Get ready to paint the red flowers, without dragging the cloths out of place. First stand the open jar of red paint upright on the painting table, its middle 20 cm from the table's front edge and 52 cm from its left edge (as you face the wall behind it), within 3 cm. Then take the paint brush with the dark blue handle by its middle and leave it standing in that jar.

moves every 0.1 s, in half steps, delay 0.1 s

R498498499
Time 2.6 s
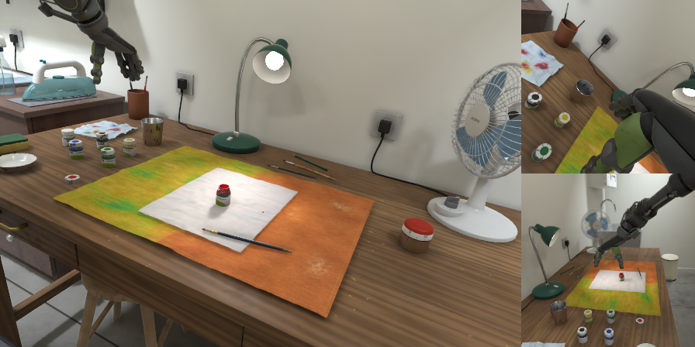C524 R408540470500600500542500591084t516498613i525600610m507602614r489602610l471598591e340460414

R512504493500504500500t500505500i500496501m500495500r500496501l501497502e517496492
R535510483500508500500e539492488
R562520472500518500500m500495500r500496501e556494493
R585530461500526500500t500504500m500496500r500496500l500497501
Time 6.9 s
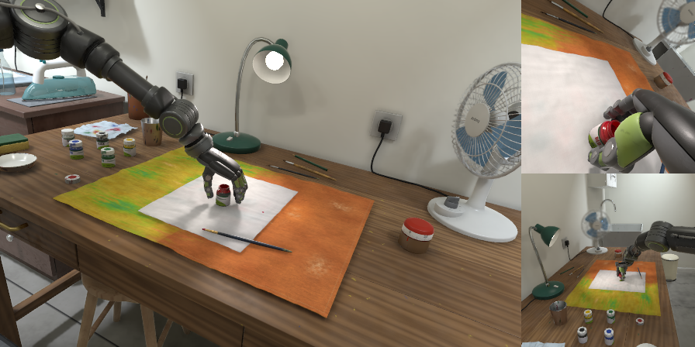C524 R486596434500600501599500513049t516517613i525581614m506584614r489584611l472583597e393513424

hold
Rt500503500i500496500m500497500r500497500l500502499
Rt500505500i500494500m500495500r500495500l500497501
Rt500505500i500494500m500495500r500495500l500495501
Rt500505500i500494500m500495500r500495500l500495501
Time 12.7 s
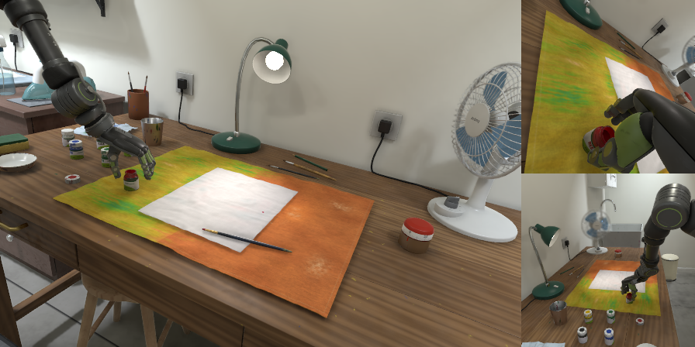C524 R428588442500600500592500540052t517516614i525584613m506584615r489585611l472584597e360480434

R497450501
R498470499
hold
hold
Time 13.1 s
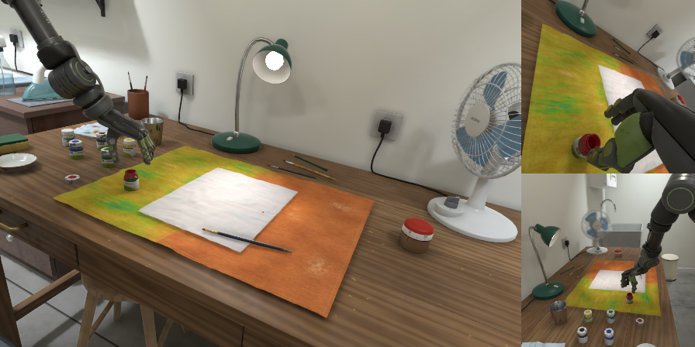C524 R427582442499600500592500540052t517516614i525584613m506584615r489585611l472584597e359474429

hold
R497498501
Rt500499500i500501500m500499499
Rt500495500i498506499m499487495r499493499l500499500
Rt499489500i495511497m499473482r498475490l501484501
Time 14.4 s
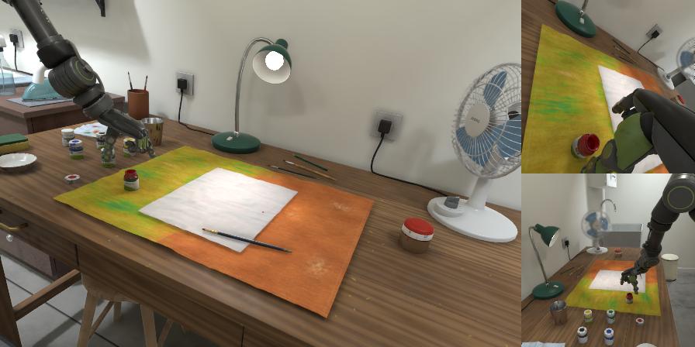C524 R428582442499600500592500540059t516499613i517599609m506550572r488546565l474544559e360474429

R556478465496490498500t501513491i501490494
R577474450493484497500t502513486i502488487e570484447
R592474442492478494500t502511486i503491488e578488433
R599476436488474492500t501510491i502491493e582494419
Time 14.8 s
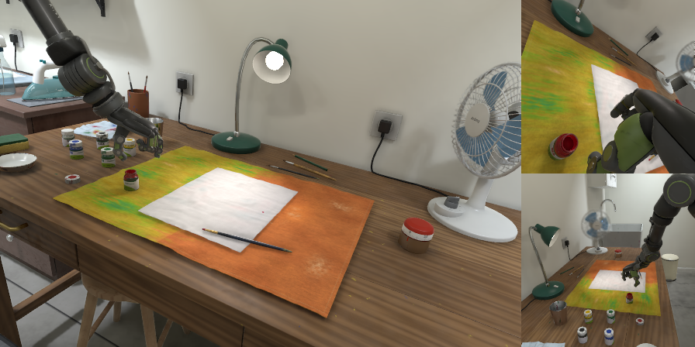C524 R439578435501600497588501547036t518515604i518584602m506550571r488546564l474544558e372471419

R601480435488472492500t501510496i502490498e582502411
R602482433486470491500t500512499i501489500e573514426
R602484433486468491500t500510500i500495500
R604486434485468490500t500507500i501495500
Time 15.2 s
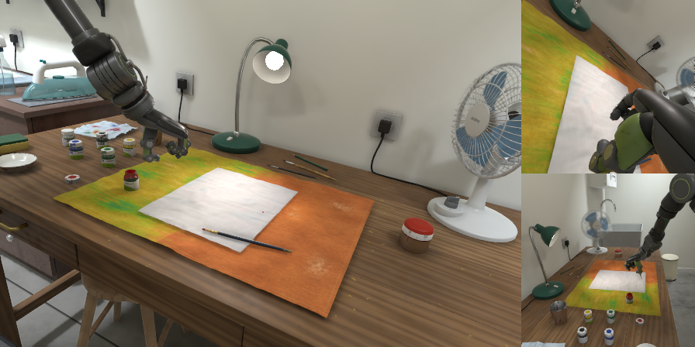C524 R459574423507599490578501563018t518527598i520572598m506550571r488546564l474544558e387473405

R601490435486470491500t500498500i500498499m500500499
R601492435486472491500t501497499i501495499m500500498r500500499l501500499
R600494434488476492500t500498500i500498500m500501500r500501500l501500500
R595494439490480493500t500502500i500499500m500500501
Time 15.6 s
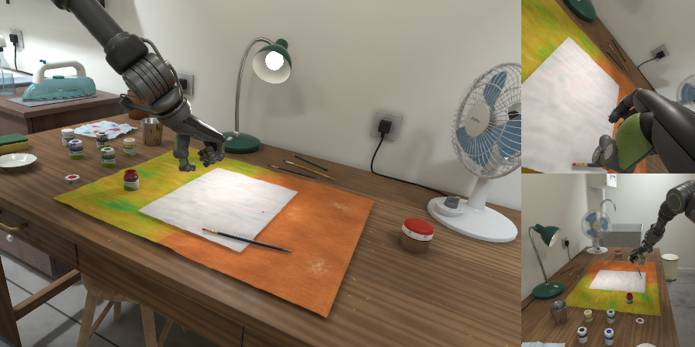C524 R482573408515597483563504578014t519529597i521568597m506550570r488546563l474544558e397485403

R582494448494486495500t500504500m500500501r500500501
R572496456497492496500t500502499i500497499r500499500
R556496465t500502500i500499500
R544496472t500502499i500498499m500500499r500500499
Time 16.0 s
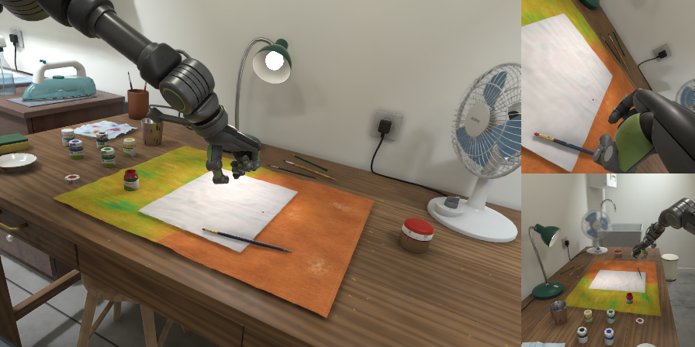C524 R495573400517597481557506582011t519532597i521567597m506550571r488546564l475544558e405500396

R527494484t500501500i500501500m500501500r500501500
R512496493m500501500
Rm500500501r500500501
hold
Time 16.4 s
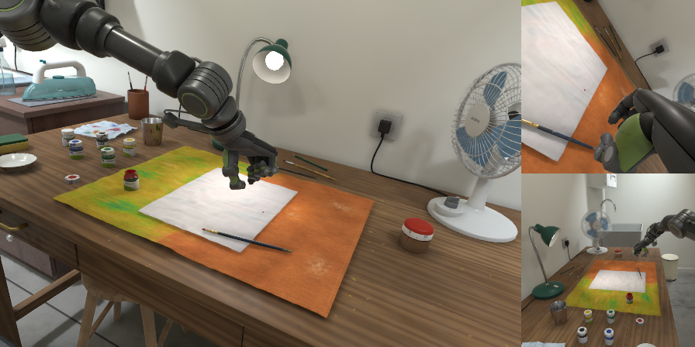C524 R500572397518597481558505582010t519533597i521568597m506551571r488547563l475544558e407506392

hold
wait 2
R497502501
R496514500e501516494
R496532500e501532494
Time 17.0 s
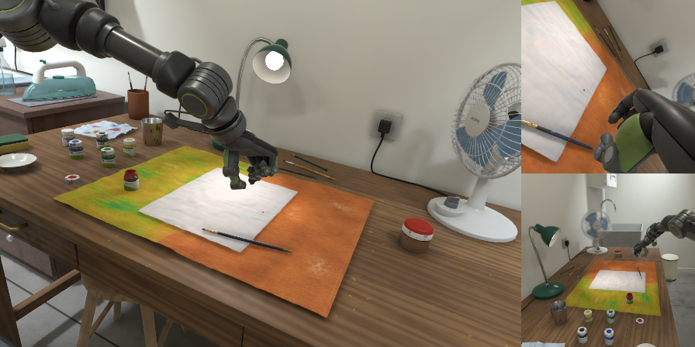C524 R500573397518597481558505582010t519533597i521568597m506550571r488546564l475544558e407507392

R496548500e501548494
R497556501e502558496
R497556501e501560498
R497554501e501560498
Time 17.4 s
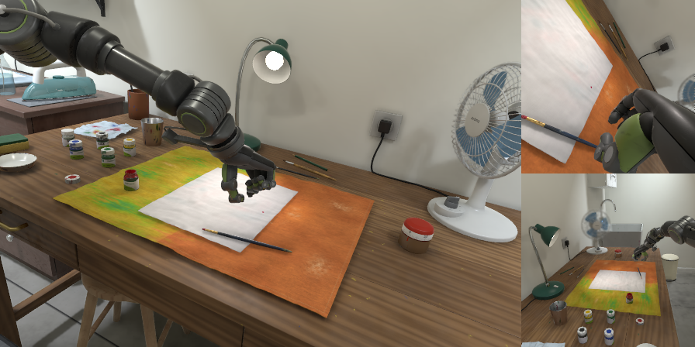C524 R500583397518597481558505582010t519533597i521568597m506550571r488546564l475544558e407516391

R497548501e501556498
R497548501e501554498
R498544499e501552498
R498538499e501546498
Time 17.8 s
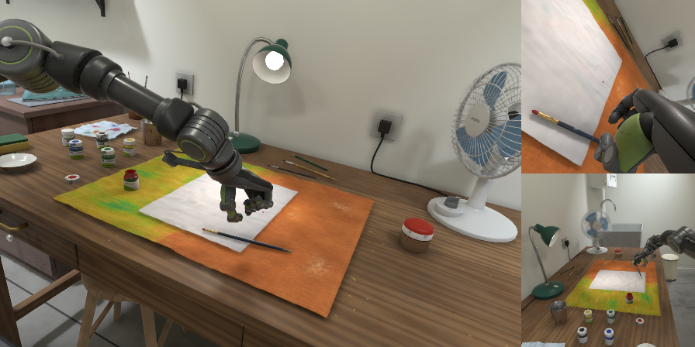C524 R500593397518597481558505582010t519533597i521568597m506550571r488546564l475544558e407526391

R496526498e500536500
hold
hold
R496496503
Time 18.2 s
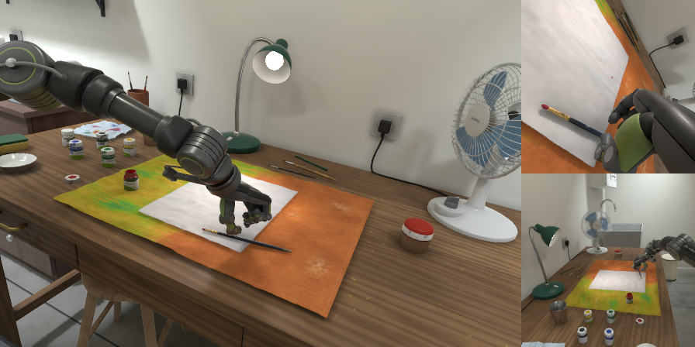C524 R500597397518597481558505582010t519533597i521568597m506550571r488546564l475544558e407530392

hold
hold
hold
R495508497
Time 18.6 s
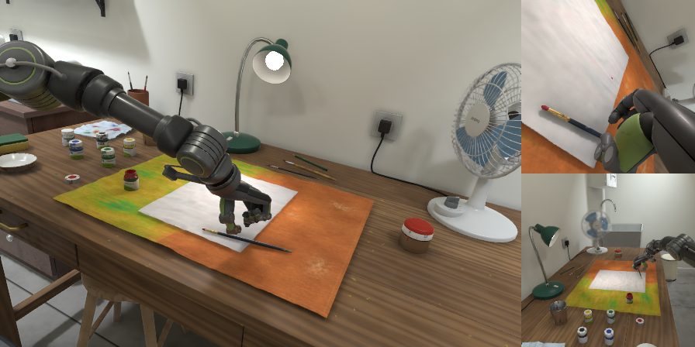C524 R500597397518597481558505582010t519533597i521568597m506550571r488546564l475544558e407530392

R494518495497498501500
R494528493
R498526495497500501500
R499520497
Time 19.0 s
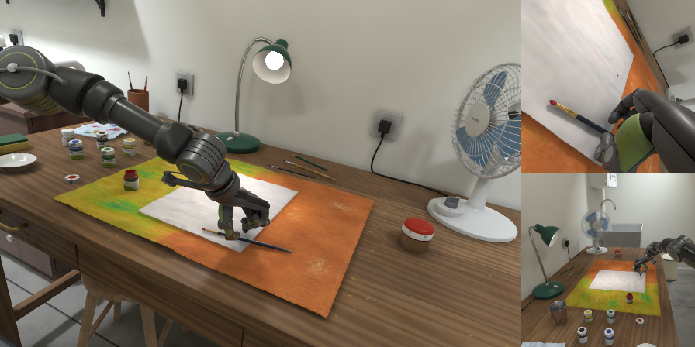C524 R500602396517596480557507582010t519533597i521568597m506550571r488546564l475544558e407533391

R498510499
R498504499
R496504498i500501501
hold
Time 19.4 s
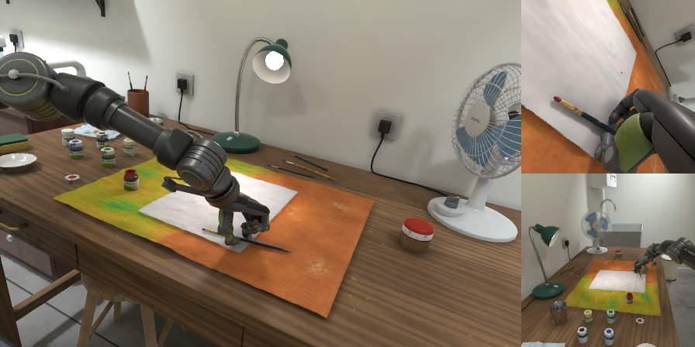C524 R500603396518596480557507582010t519533597i521568597m506550571r488546564l475544558e407535391

hold
hold
Ri499501501
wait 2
Rt499504500i500497500
Rt500505500i501496500
hold
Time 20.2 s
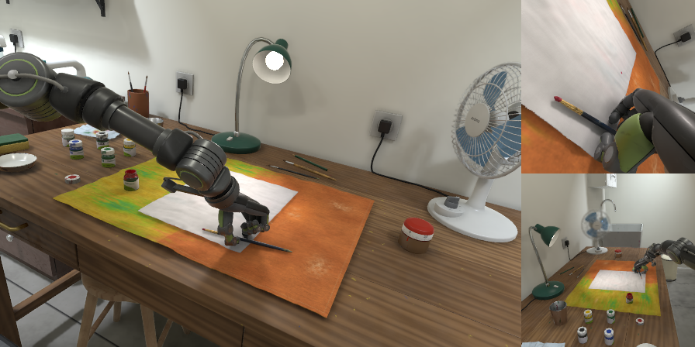C524 R500603396518596480557506582008t518534597i521567597m506550571r488546564l475544558e407534391

Ri500496500
Ri500496500
Ri500496500
Rt500496500i501496499
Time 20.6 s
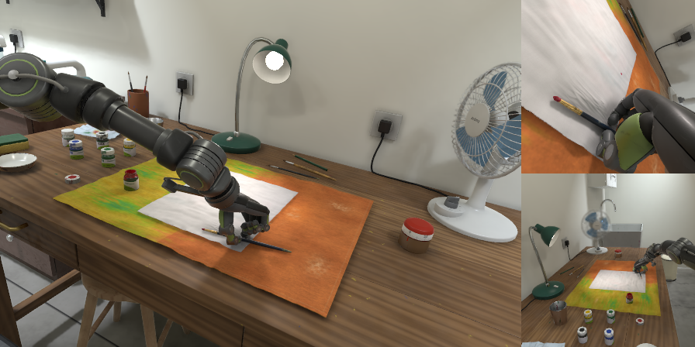C524 R500603396518596480557506582003t519537597i521562596m506550571r488546564l475544558e407535391

Ri501496499
Ri501496499
Ri500496500
Ri500496500
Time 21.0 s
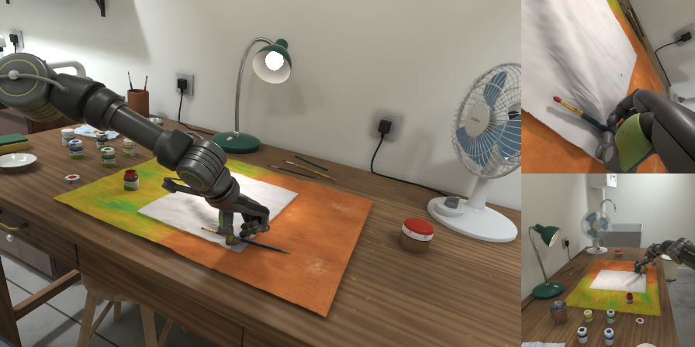C524 R500604396517596480557507582004t519534597i522558595m506550571r488546564l475544558e407535391

Ri500496499
Ri501496499
Rt500502500i500499499m500500499r500500499
Rt501506499i501497498m500500498r500500498l500500498
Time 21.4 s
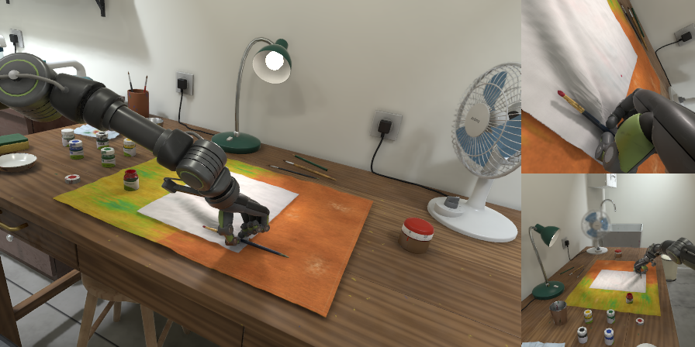C524 R500604396517596480557507582003t519534596i523555595m506550571r488546564l475544558e407535391

Rt501509497i501495497m500499497
R498498499r500500498
R499492502t501508497i501494496m500500497r500500498l500500498
R497486501i500493496m500500497r500500498
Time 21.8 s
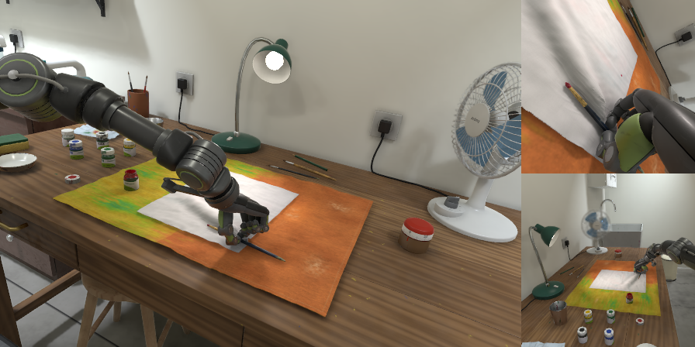C524 R500603396517596480557507582000t518537596i523555595m506549568r488546562l475544556e407534391

R497480501r500500498l500500498
R497476501t501508496m500500497r500500498l500500498
R497472501i501493495r500500498
R497472501
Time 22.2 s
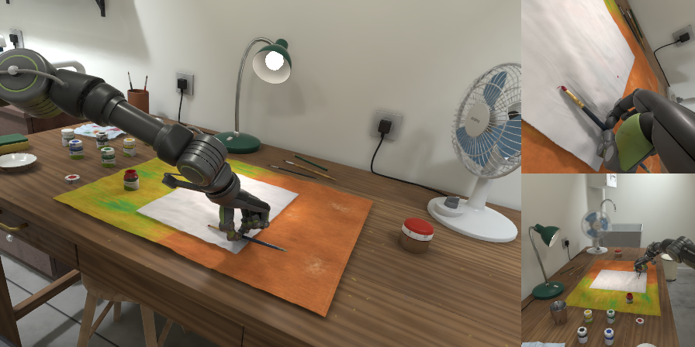C524 R500600396517596480557507582000t518538596i524555596m506550565r488546559l474544554e407532391

Rm500500498r500500498l500500498
hold
hold
R492476503499498497500m500501498r500501498l500501499
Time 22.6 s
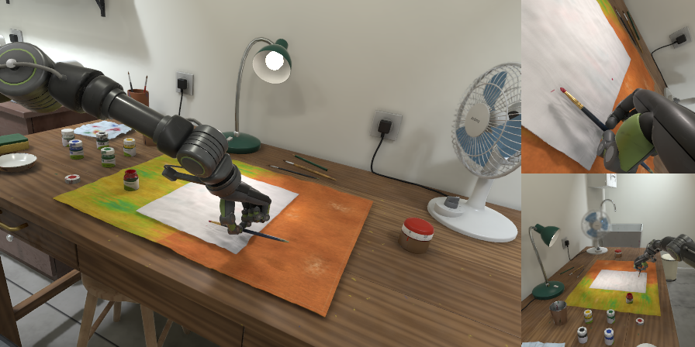C524 R500597396517596480557507582000t518537596i522556596m506550563r488546557l474544552e407531392

R485452508501494494500
R471430519502484486500
R458424529503476479500
R446430534504472473500
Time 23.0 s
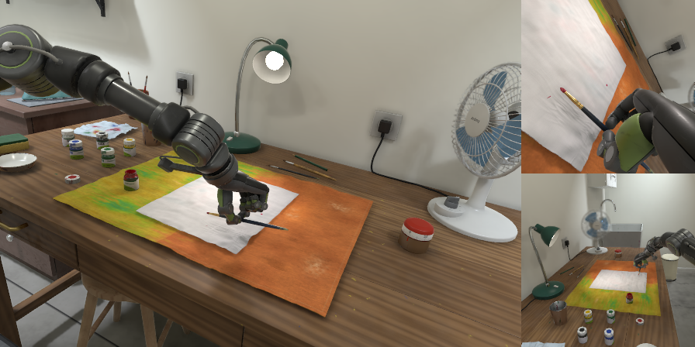C524 R496587399527595483550501587000t518537596i522556596m506551561r488547556l474545551e402516395

R444442535505472471500e452408484
R444456535505470471500e455424468
R445462536506468474500e460440463
R447468537506468474500e466454477
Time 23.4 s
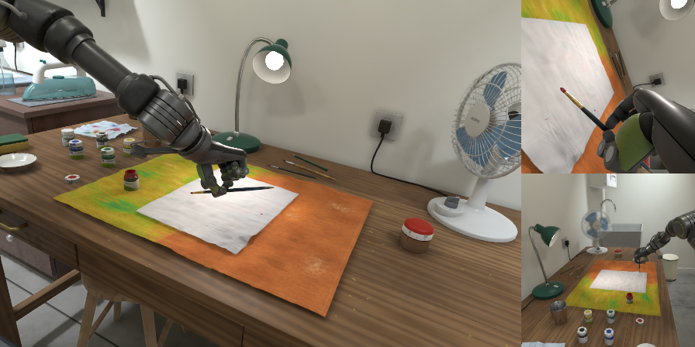C524 R488578405545589492535492593000t518537596i522556596m506551561r488547556l474545551e393500391

R448470535505468471500e469464496
R451474534505468471500e474474512
R451476534505468471500e478482523
R451478534505470471500e482488529
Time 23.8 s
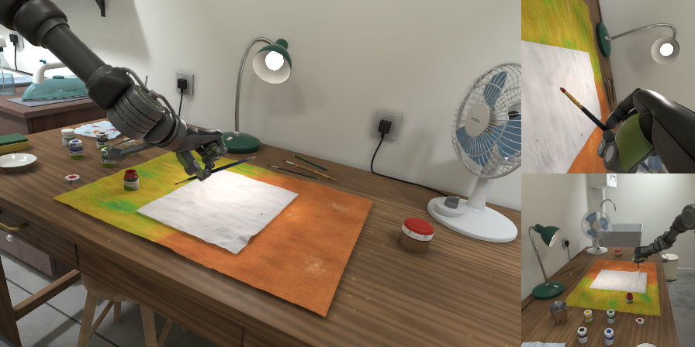C524 R479572412561579506512483598000t518537596i522556596m506551561r488547556l474545551e388494391

R451482532505470471500e484494534
R453482533505470471500e487496532
R453484533505468471500e490496515
R451484534507468472500e492496507
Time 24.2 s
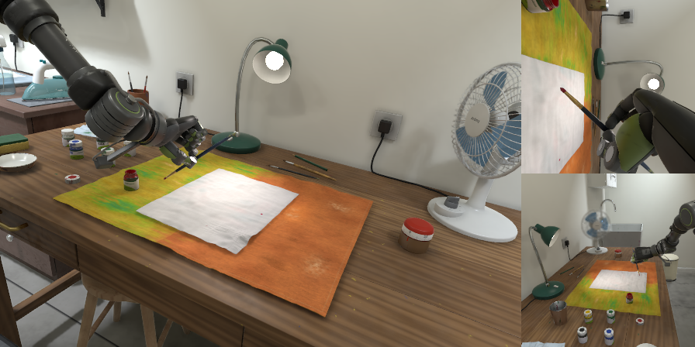C524 R469568420573564523486480597000t518537596i522556596m506551561r488547556l474545551e384493397

R449484533507468472500e493500514
R448486535507468472500e494500517
R449486538505470471500
R448490540505470471500
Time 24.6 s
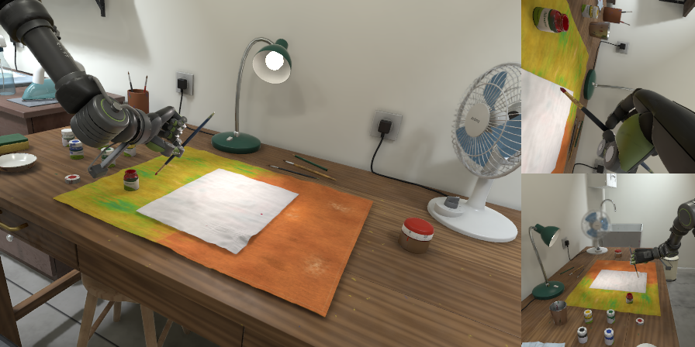C524 R460565426577551539466481592000t518537596i522556596m506551561r488547556l474545551e383492399

R445488541505468471500
R440490542507468472500
R436492547507468472500
R431496552506470474500
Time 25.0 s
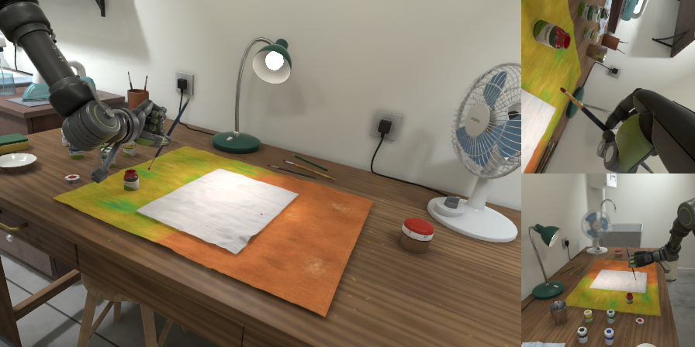C524 R448563435575532558442487581000t518537596i522556596m506551561r488547556l474545551e381491400

R433500552505474476500t501507497i502492494r500501499l500501500
R434506551503482484500
R441510545502488490500
R454512536
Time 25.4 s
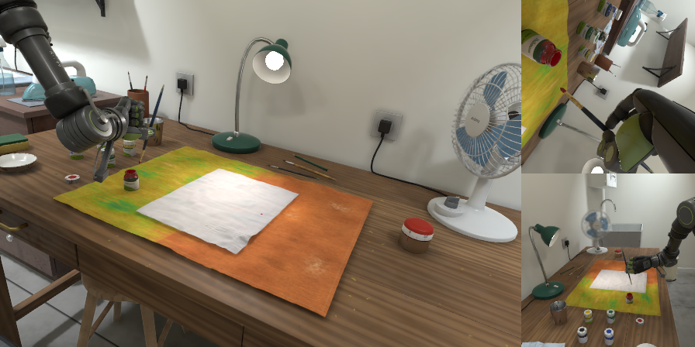C524 R437563444570522568432492573000t518537596i522556596m506551561r488548555l474546551e379490402

R466512526
R481510513
R491504505
hold
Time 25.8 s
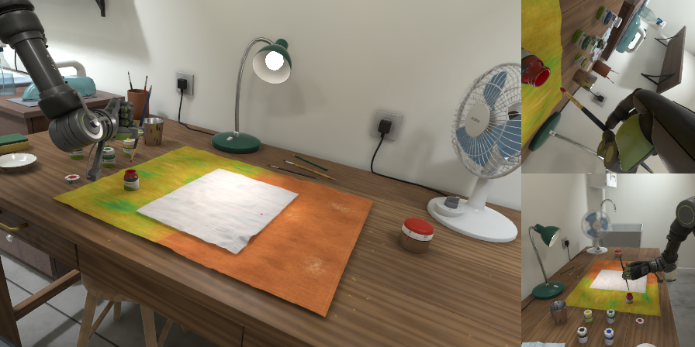C524 R432565448569521569430493572000t518537596i522556596m506551561r488548555l474546551e378490404

hold
R500508500498500499500e507502494
R501518498496500498500
R499530497
R497536496496500500500
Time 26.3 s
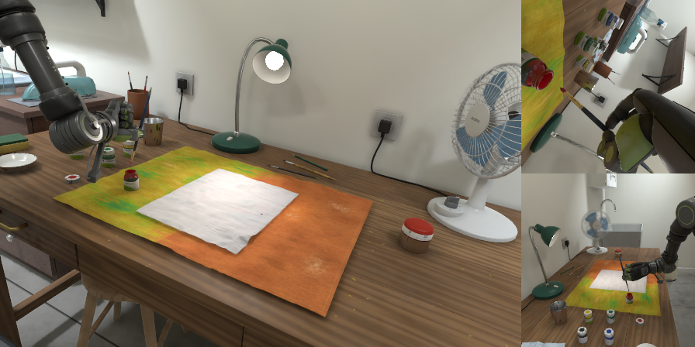C524 R432568448569522569430494572000t518537596i522556596m506551561r488548555l474546551e380491403

R495538497
R494536495
R494534495
R494530495
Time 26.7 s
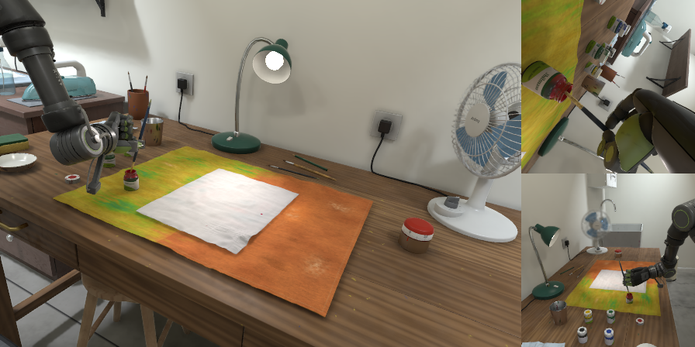C524 R431576447569523569430495572000t518537596i522556596m506551561r488548555l474546551e384495404

R495524496
R495518497
R495514497
R495510497
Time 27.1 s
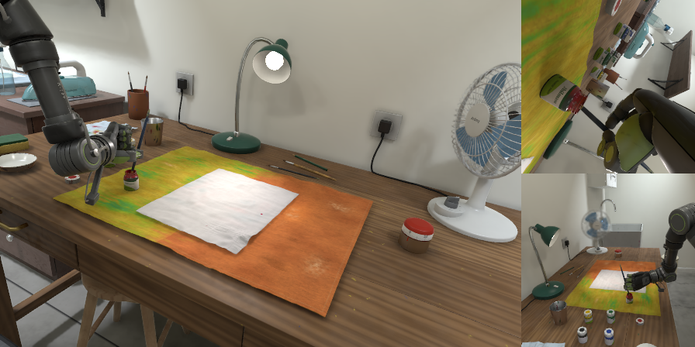C524 R431580446569523569430495572000t518537596i522556596m506551561r488548555l474546551e387498404

R496506498
Rt500506497
hold
hold
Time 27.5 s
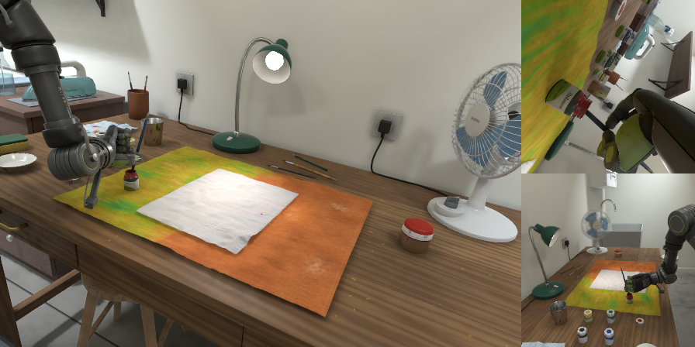C524 R430581446569523569430495572000t517537596i522555596m506551561r488548555l474546551e388499404

hold
hold
hold
Ri502493494
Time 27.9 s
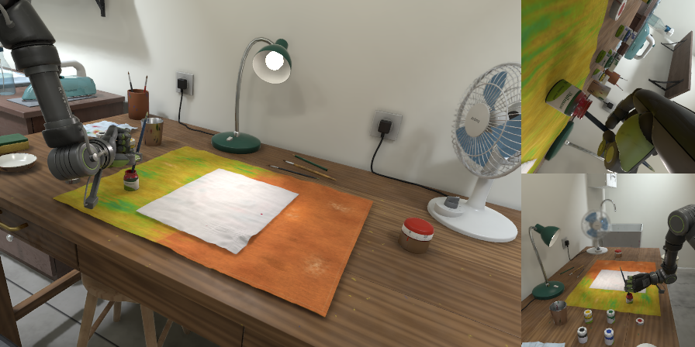C524 R431581446569523569430495572000t517537596i522555596m506551561r488548555l474546551e388499404

Rt500503499i501497498
Rt500499500i500501500
hold
Rt500498500i499502500
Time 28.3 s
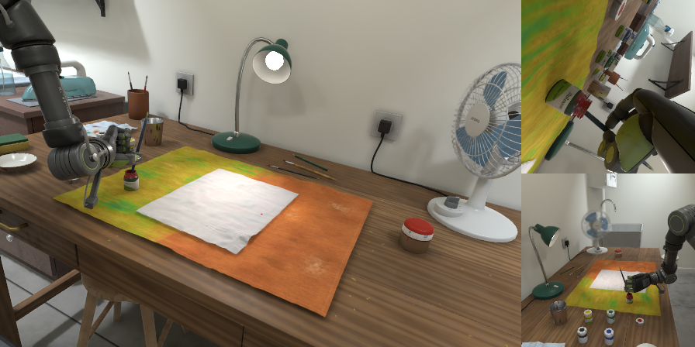C524 R431581446569523569430495572000t517537596i523556596m506551561r488548555l474546551e388499404

Rt500497500
Rt500496500i499503501
Rt500490501i498513502m500499503r500498502l500498502
Rt501491501i498513501m500500503r500499502l500499502
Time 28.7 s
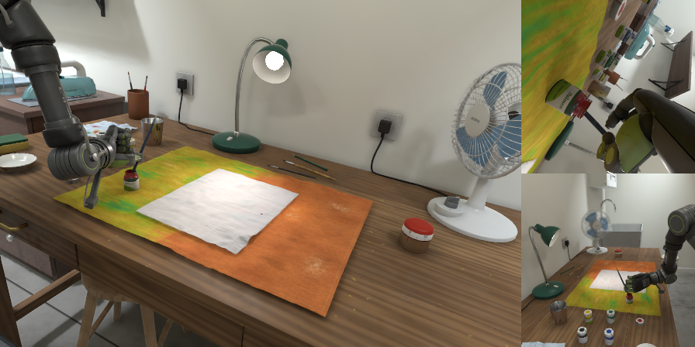C524 R431581446569523569430495572007t517532596i522561597m506550562r488548555l474546551e388499404

Rt501494501m500500507r500499506l500499505
Rt501500500m500499506r500500503l500499503
R492496494t501503500m500500506l500500502
R482490483r500500504l500500503
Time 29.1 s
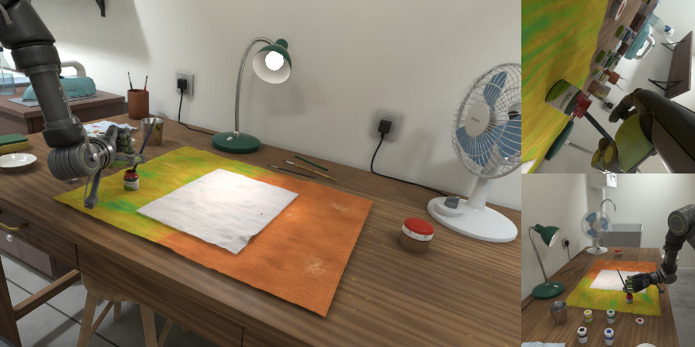C524 R430581446569523569430495572017t518527597i520571598m506550568r488547560l474544555e388498404

R466480469
R455470459
R453460455r500500501
R453450458
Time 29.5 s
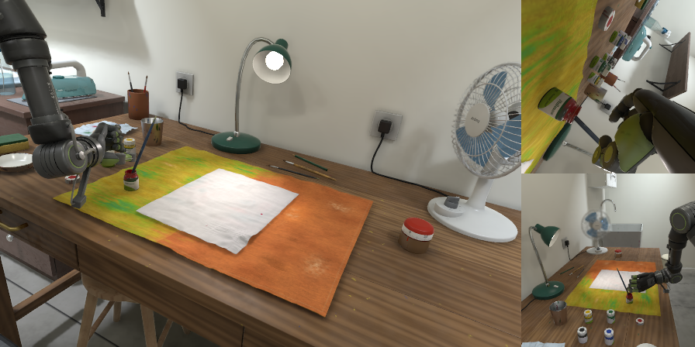C524 R424577440569523569430495572015t519529597i520571598m506550570r488547563l474544558e383494404

R462446464
R471448473
R480454482
R485462489
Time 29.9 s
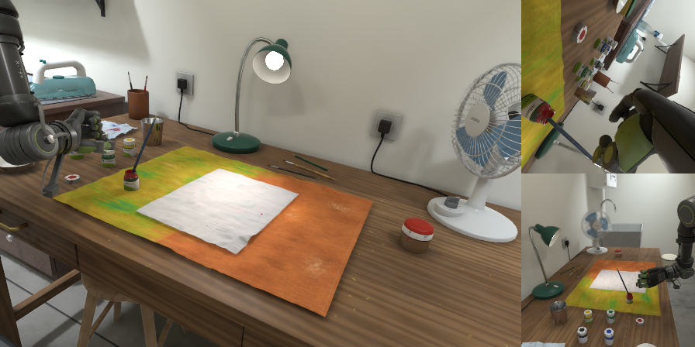C524 R418568433569523569430495572015t519530597i520571598m506550570r488547563l474544558e373487403

R490474493
hold
hold
hold
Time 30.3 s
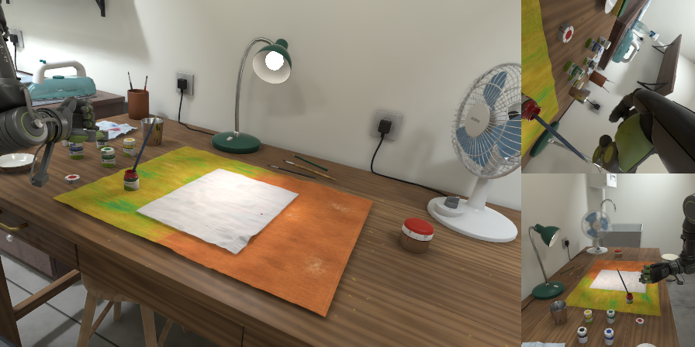C524 R416563432569523569430495572015t519530597i520571598m506550570r488547563l474544558e370486403

hold
hold
hold
hold
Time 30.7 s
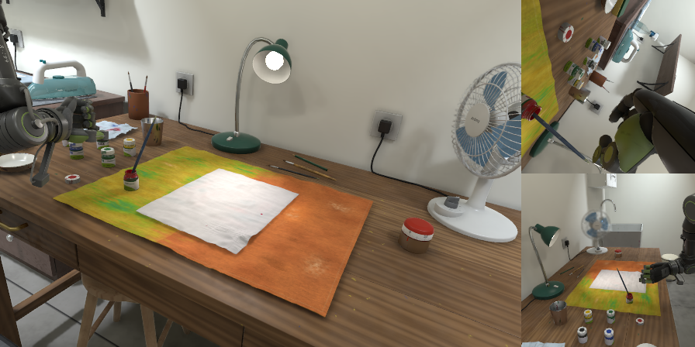C524 R416563432569523569430495572015t519530597i520571598m506550570r488547563l474544558e370486403

hold
hold
hold
hold
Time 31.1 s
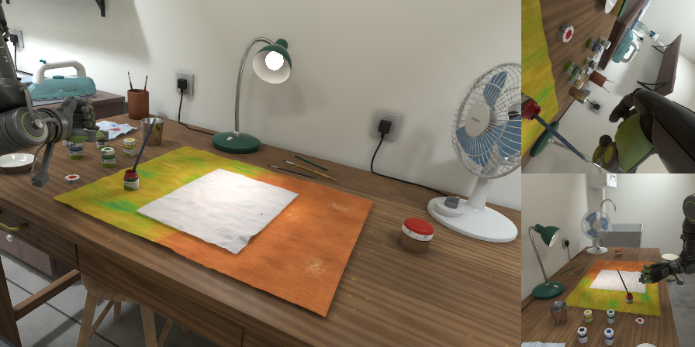C524 R416564432569523569430495572015t519530597i520571598m506550570r488547563l474544558e370486403

hold
hold
hold
hold
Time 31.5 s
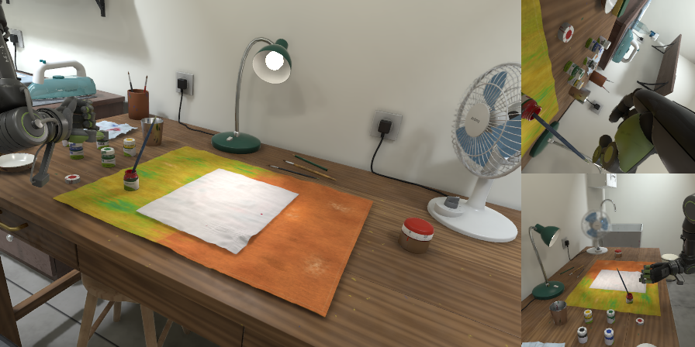C524 R416564432569523569430495572015t519530597i520571598m506550570r488547563l474544558e370486403

hold
hold
hold
hold
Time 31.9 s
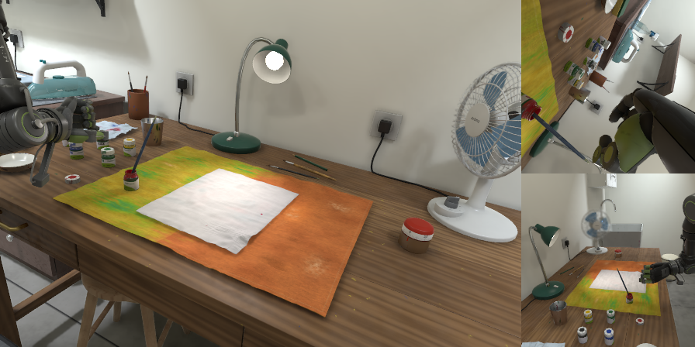C524 R416564432569523569430495572015t519530597i520571598m506550570r488547563l474544558e370486403

done
